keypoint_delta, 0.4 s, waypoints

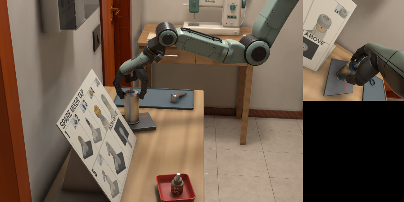R -71 659 1550, 0 100 0, -98 0 18, 52, tips 20 20 148, 31 91 150, 8 92 150, -13 52 68. Base. Camera 790, 0 41 91, 100 0 0

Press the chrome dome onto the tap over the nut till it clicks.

R506438509512499498487499502t500494500i500506500m500505500r500496510 B501500500
